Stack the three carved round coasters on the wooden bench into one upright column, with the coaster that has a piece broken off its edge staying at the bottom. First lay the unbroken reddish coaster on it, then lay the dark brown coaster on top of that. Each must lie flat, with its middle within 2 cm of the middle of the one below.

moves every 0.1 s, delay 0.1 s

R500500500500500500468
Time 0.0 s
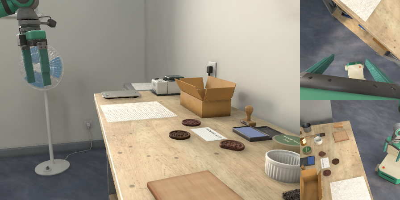C513 R401537481506600500568495427128e307493456

R501500500
R504500500e500492500
R512500502501500499500e503484501
R521500503502500498500e509486504
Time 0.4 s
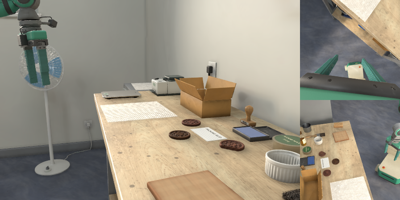C513 R402537481507600500568495427096e307492456

R533501505504501496500e518494508
R545502506505501495500e526501511
R552504507506501494500e532505512
R555506508507501493500e533507512
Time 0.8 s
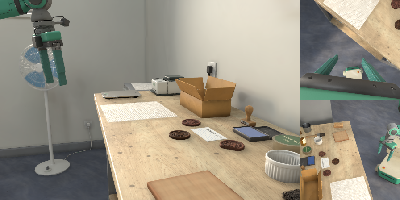C513 R418537483512599506567496426096e315488459

R556506508507501492500e533508510
R557507507507501492500e535513509
R557508508507501492500e536518508
R557508508507501492500
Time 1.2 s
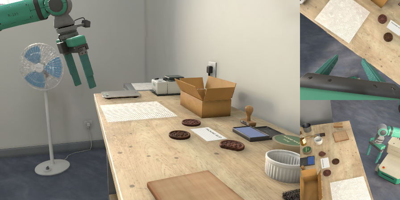C513 R443540487523596515566496425096e331492464

R556509508507501492500
R556510508508501492500
R556511508508501492500
R556510508508501492500
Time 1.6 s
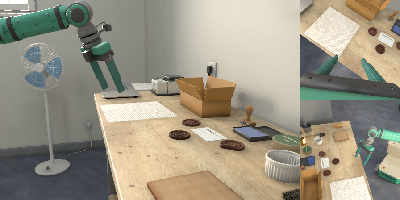C513 R468545490533591524564497423096e347498467

R556511508507501492500e535510499
R555512507507501492500
R555512507508502492500
R555513508507502493500
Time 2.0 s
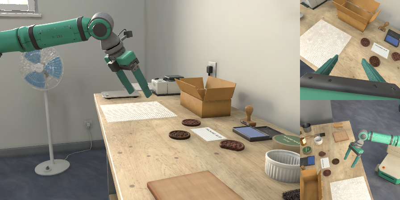C513 R492550494543584533563498422096e363503466

R554515508506501493500
R553516507506500494500
R551517506505500495500
R548518506504501495500
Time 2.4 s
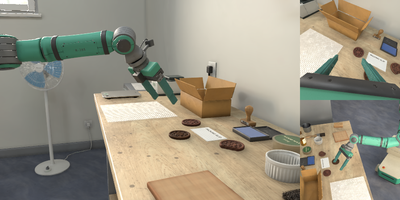C513 R516556497550577539561499421096e381509463

R540517506
R532516505502500498500
R524513504e522503490
R515511503
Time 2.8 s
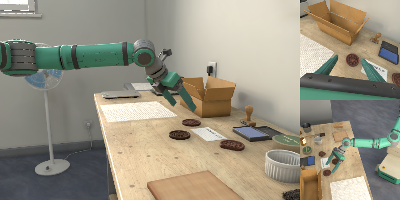C513 R532564499554574540561500420096e397513457

R508507502
R504504501
hold
R500500500
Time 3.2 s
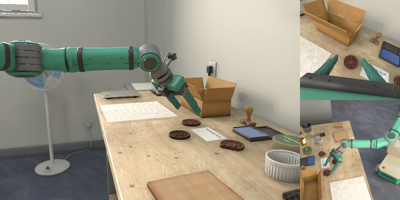C513 R536566499554574541561500421096e402514455

R500500500
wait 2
R501501500
R503504500
R506510501
R509517502501500500500
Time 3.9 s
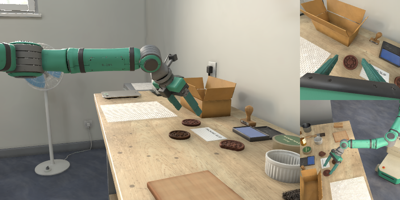C513 R537568499554574541561500421096e403514454

R510521501
R507520501
R503514501
R501508499
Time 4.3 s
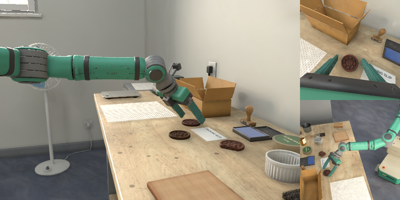C513 R541577500554573541561500420096e408518451

R498504500
R498500500
R501499498
R503500498
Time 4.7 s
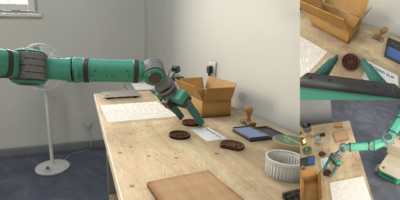C513 R539578501554573542561500421096e406519451

R502499498500500500469
hold
R499500502
R498500503
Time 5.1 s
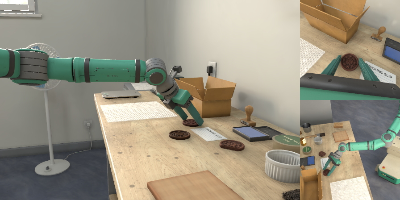C513 R541577499554573541561500420073e407519450

R499500503
R499499502
R500498500500500500490
R501491499
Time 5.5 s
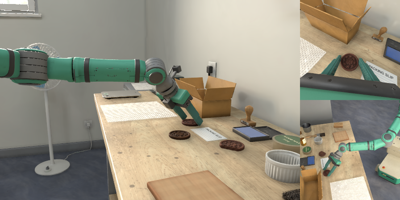C513 R540577500554573542561500421072e407519451

R502484496500501500500
R504477489500503500500
R507471479499504500500
R512471468499505500500e503484502
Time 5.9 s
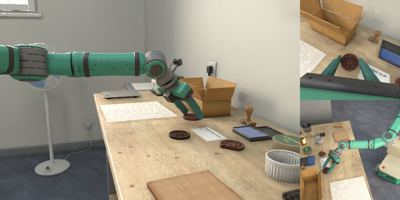C513 R542568495555573540558500419072e407515452

R515478459500506500500e506486499
R517486454500507500500
R518491453500507500500
R518496452500507500500
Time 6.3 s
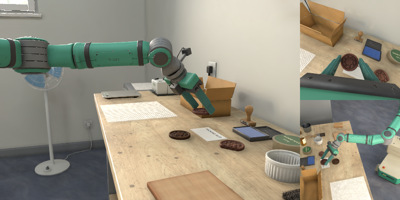C513 R548561479558573535551500414072e409511451

R518500452500507500500
R516505456499506500500
R515508459499506500500
R513509466500506500500
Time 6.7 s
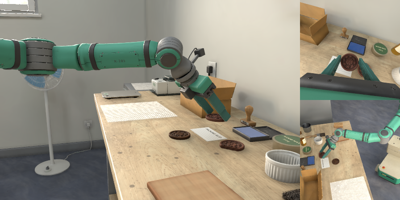C513 R556562459561574529543500410072e415512448

R511509472500505500500
R507508480
R504506487500501499500
R502504493e502499499
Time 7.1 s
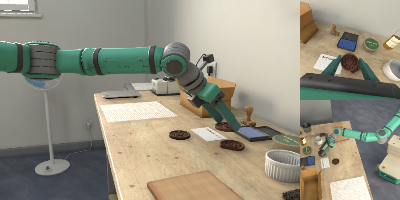C513 R560565447563573525538500407072e419514444

R501503497500501500500e502497499
hold
R500500500
hold
hold
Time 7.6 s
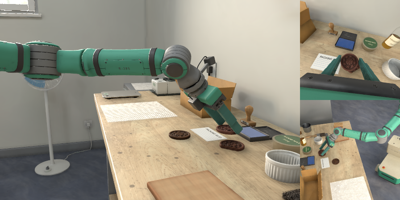C513 R560566446563573525537500407072e420514444

R501501498
R502504495
R504509490
R505514487
R504516489
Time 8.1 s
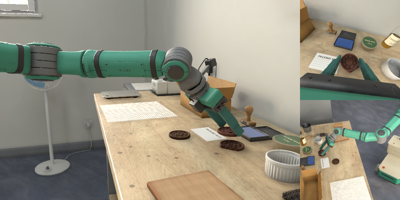C513 R561568444563573525537500407072e421515443

R502515494500499500500
R500510498
R500505499
R500502500
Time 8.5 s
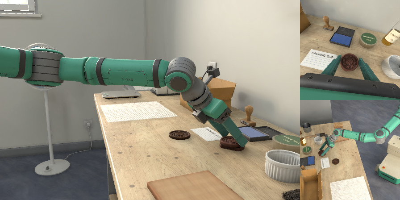C513 R562575441563573525537500407072e422519441

hold
hold
R500500500500500500532
hold
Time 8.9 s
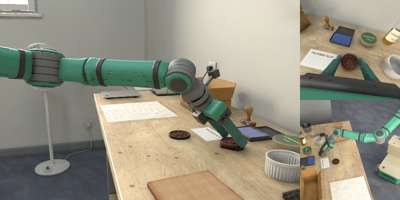C513 R563575441563573525537500407072e422519440

hold
hold
R499499500
R499497500
R497491500
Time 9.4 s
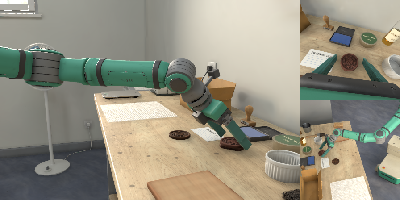C513 R562575440563573525537500407104e422519441

R494484501
R486476506500498500500
R476471512500496501500
R468474519499495501500
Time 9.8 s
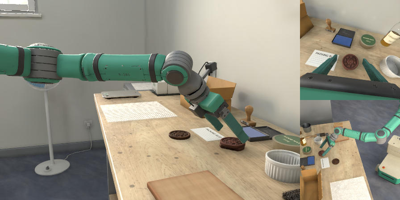C513 R559568441563573526539500408104e420516443

R462483526499495501500
R460493530500495501500e465496522
R461501530500494501500e466499519
R466507526499494501500
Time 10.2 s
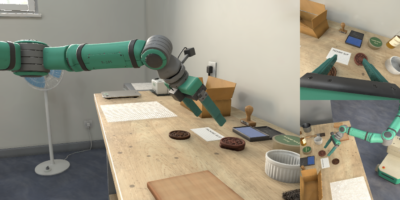C513 R543560452560574531545500411104e406513453

R473511521499495501500
R481511515500496501500
R488510510500497500500
R493508505
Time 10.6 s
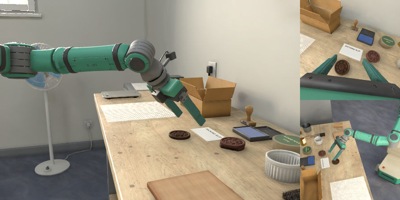C513 R531564461557575535552500415104e396515457

R496504503
R499501501
hold
hold
